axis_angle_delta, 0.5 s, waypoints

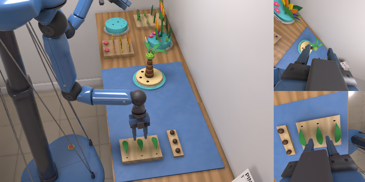R 356 -458 931, -6 -22 -97, -97 24 0, 43. L 574 212 1268, 67 -44 -60, 10 -75 65, 60. Base. Camera -82 -1389 2193, 30 67 -68, 91 -41 0

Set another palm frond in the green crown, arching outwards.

right position: -0.1 -0.2 -0.1; rotation: -0.41 -0.03 -0.91 0.8
left position: 0.1 0.0 0.0
base: 0.0 0.0 0.0
